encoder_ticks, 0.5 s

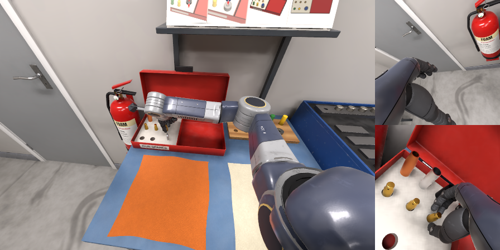R joints 25 87 -87 82 49 -90 86, 599 -138 893, 0 0 -100, 86 -51 0, 23, tips 15 28 124, 24 65 126, 7 66 125, -10 41 65, -22 40 58. L joints 50 98 -32 82 68 -115 21, 494 321 1177, 0 0 -100, -100 0 0, 96, tips 15 12 123, 21 -106 124, 4 -106 125, -13 -107 122, -28 -104 102. Torso joints 485. Base. Head -24 42. Camera 110 -33 1353, 68 -30 -67, -41 -91 0
2333,3034,1059,2979,2608,1019,3028,23,15,28,124,24,65,126,7,66,125,-10,41,65,-22,40,58,2618,3164,1684,2978,2825,735,2282,96,15,12,123,21,-106,124,4,-106,125,-13,-107,122,-28,-104,102,485,0,0,2048,1776,2527

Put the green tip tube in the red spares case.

2331,3082,1081,2976,2651,996,3012,23,15,28,124,24,66,126,7,66,125,-10,41,66,-21,39,59,2616,3172,1686,2970,2826,733,2280,96,15,12,123,21,-106,124,4,-106,125,-13,-107,122,-28,-104,102,481,0,0,2048,1776,2527
